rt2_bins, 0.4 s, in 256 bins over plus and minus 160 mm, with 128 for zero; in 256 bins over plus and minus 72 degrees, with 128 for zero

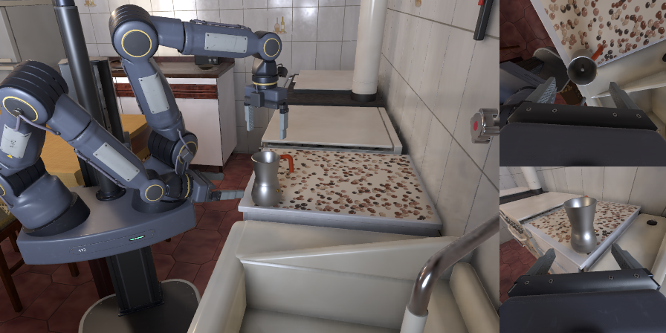R 181 326 90, -20 94 -29, 98 21 0, 110. L 156 451 224, 0 0 -100, 86 50 0, 104. Camera 999 117 560, -85 28 -44, 33 94 -3

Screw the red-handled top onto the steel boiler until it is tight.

1 128 128 128 128 128 128 0 128 128 128 128 128 128 13
